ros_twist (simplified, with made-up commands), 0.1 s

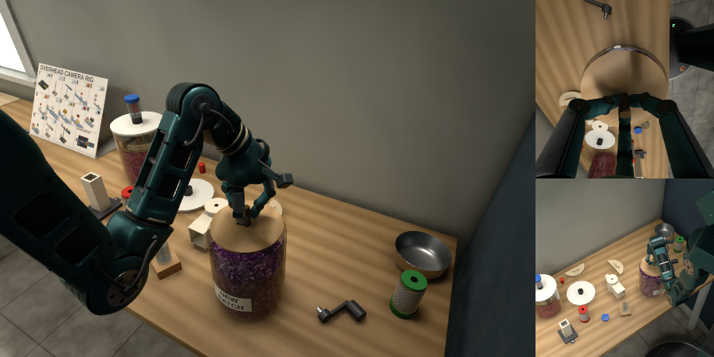R 372 -158 246, 0 0 -100, -57 82 0, 10, tips 0 -14 151, 11 6 152, -11 7 152. Base. Camera -79 -319 671, 79 21 -58, 25 -97 0

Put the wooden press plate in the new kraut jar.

twist: {linear: {x: 0.000, y: 0.003, z: -0.123}, angular: {x: 0.00, y: 0.00, z: 0.00}}
gripper: {position: 0.000}
thumb: {thumb_x: 0.000, thumb_y: 0.000, thumb_z: 0.000}
index: {index_x: 0.000, index_y: 0.000, index_z: 0.000}
middle: {middle_x: 0.000, middle_y: 0.000, middle_z: 0.000}
cmd_vel: {linear: {x: 0.000, y: 0.000}, angular: {z: 0.00}}
